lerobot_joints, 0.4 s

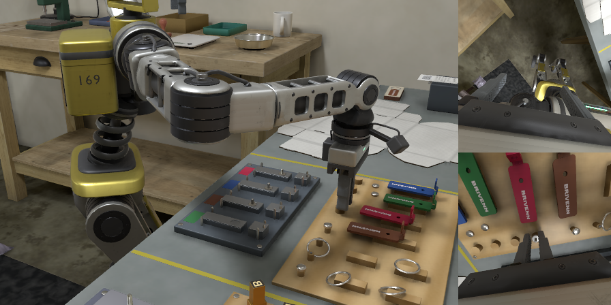R joints 96 87 -98 106 -90 88 -119, 362 -445 25, 0 0 -100, -67 -74 0, 16. L joints 14 130 43 127 -22 100 -124, 180 214 303, 0 0 -100, 0 -100 0, 110. Torso joints 422. Base. Camera -52 -1162 457, 24 89 -39, 96 -26 0
{"right_j1.pos": 95.9, "right_j2.pos": 87.4, "right_j3.pos": -98.4, "right_j4.pos": 106.1, "right_j5.pos": -90.4, "right_j6.pos": 87.5, "right_j7.pos": -119.2, "right_grip.pos": 14, "left_j1.pos": 13.9, "left_j2.pos": 129.9, "left_j3.pos": 43.3, "left_j4.pos": 127.2, "left_j5.pos": -22.5, "left_j6.pos": 99.8, "left_j7.pos": -124.2, "left_grip.pos": 100, "t1.pos": 422.5, "forward.pos": 0.0, "left.pos": 0.0, "turn_left.pos": 0.0}

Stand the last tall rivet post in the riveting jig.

{"right_j1.pos": 96.3, "right_j2.pos": 87.5, "right_j3.pos": -97.9, "right_j4.pos": 106.2, "right_j5.pos": -90.2, "right_j6.pos": 88.3, "right_j7.pos": -119.2, "right_grip.pos": 0, "left_j1.pos": 13.9, "left_j2.pos": 129.8, "left_j3.pos": 43.3, "left_j4.pos": 127.2, "left_j5.pos": -22.5, "left_j6.pos": 99.8, "left_j7.pos": -124.2, "left_grip.pos": 100, "t1.pos": 422.5, "forward.pos": 0.0, "left.pos": 0.0, "turn_left.pos": 0.0}
